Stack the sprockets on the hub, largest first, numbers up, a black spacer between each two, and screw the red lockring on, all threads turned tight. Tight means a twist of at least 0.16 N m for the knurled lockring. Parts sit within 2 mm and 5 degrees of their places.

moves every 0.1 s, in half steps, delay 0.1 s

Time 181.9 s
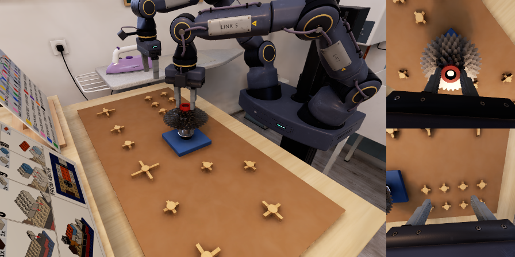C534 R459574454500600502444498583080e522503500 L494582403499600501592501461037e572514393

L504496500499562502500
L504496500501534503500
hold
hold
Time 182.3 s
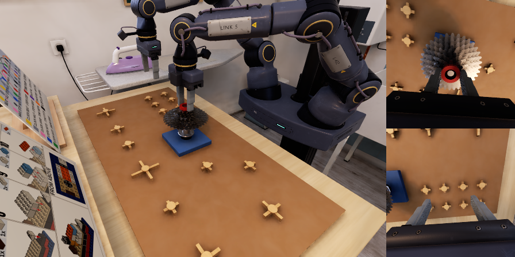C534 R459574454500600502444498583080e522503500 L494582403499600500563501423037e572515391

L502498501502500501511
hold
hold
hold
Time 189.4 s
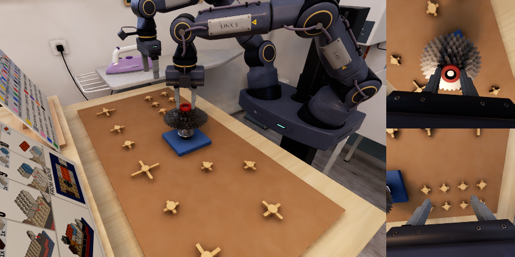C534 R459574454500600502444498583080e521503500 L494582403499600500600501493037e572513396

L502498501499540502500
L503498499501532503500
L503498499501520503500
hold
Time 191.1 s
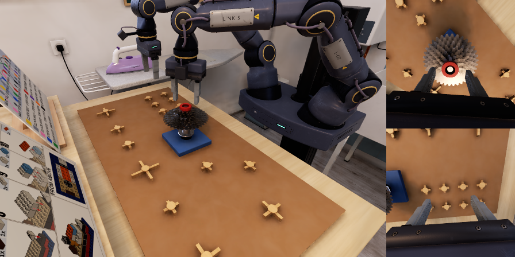C534 R459574454500600502444498583080e521503500 L494575403498600500594501466060e573512395

L542430525
L547432527
L545438527
L535454520
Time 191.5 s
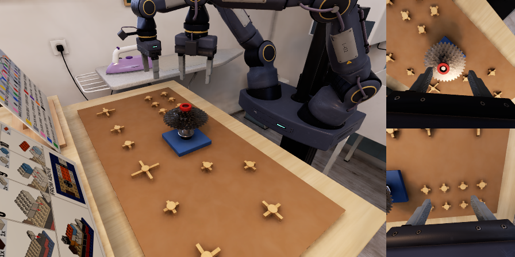C534 R459574454500600502444498583080e521503500 L502560409498600500594502466078e580504396

L523472513
L511488504
hold
hold
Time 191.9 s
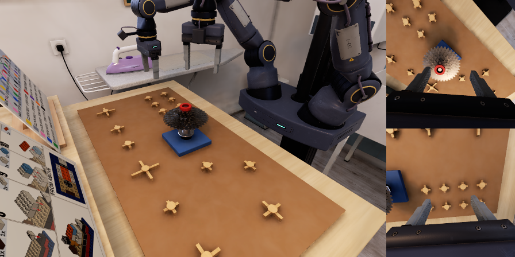C534 R459574454500600502444498583080e521503500 L506555411498600500594502466080e584501397

hold
hold
hold
hold
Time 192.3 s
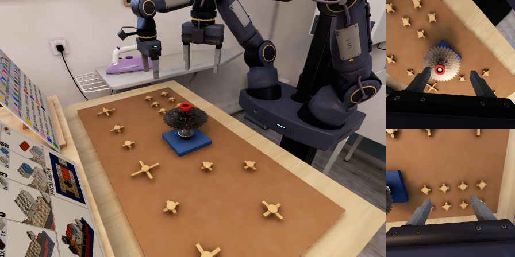C534 R459574454500600502444498583080e521503500 L506555411499600500594501466080e584501397

hold
hold
L504498500
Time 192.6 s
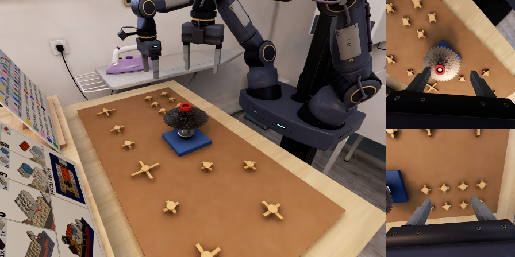C534 R459574454500600502444498583080e521503500 L506555411499600500594501466080e584501397

done
